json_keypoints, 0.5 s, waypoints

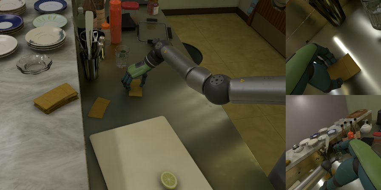R 449 -27 1272, 39 76 -52, 92 -34 19, 96, tips 15 -12 123, 21 106 124, 4 106 125, -13 107 122, -28 104 102. L 746 142 870, 1 1 -100, -81 -58 -2, 43, tips 15 -17 124, 21 -74 125, 4 -76 125, -12 -70 122, -27 -71 109. Camera 272 963 1640, 35 -67 -66, -86 -51 6
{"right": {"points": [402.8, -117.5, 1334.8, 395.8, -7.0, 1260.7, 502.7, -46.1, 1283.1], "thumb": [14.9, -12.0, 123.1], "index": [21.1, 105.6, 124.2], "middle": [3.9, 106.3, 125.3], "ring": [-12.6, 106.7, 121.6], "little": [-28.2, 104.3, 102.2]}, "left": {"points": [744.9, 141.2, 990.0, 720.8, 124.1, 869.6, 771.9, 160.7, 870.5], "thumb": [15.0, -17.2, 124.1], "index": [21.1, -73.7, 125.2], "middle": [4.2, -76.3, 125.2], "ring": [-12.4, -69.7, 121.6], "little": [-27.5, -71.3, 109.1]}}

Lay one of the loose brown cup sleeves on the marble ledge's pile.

{"right": {"points": [402.5, -117.3, 1334.9, 395.6, -6.8, 1260.8, 502.5, -45.9, 1283.2]}, "left": {"points": [683.9, 249.6, 1130.7, 732.1, 240.0, 1018.7, 767.7, 261.5, 1042.4], "thumb": [16.0, -28.6, 122.2], "index": [21.0, -66.7, 124.1], "middle": [4.1, -72.4, 124.3], "ring": [-12.4, -69.6, 121.7], "little": [-27.4, -71.1, 109.1]}}
